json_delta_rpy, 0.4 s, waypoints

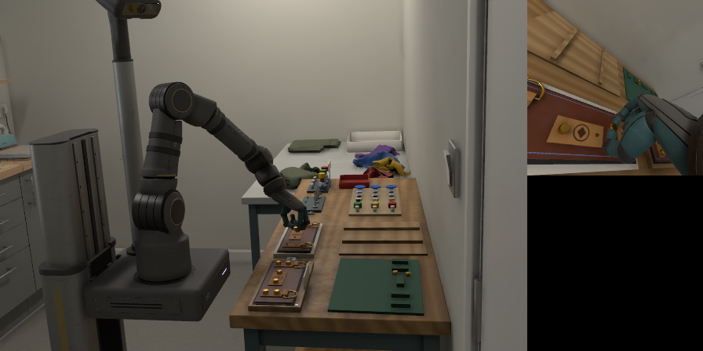R 352 224 44, 0 0 -100, 87 -49 0, 3, tips 14 27 90, 15 49 92, 6 37 57. Base. Camera 585 -1309 546, -19 96 -22, 98 19 -6

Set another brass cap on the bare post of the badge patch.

{"arm": {"position": {"x": -5.9, "y": 9.7, "z": -10.0}, "rotation": {"roll": 0.1, "pitch": 0.0, "yaw": 0.0}, "grip": 0.00, "thumb": {"thumb_x": 0.2, "thumb_y": 1.6, "thumb_z": -0.6}, "index": {"index_x": 0.1, "index_y": -1.2, "index_z": -0.8}, "middle": {"middle_x": -0.1, "middle_y": 0.0, "middle_z": 0.3}}, "base": {"forward": -0.1, "left": 0.0, "turn_left": 0.0}}
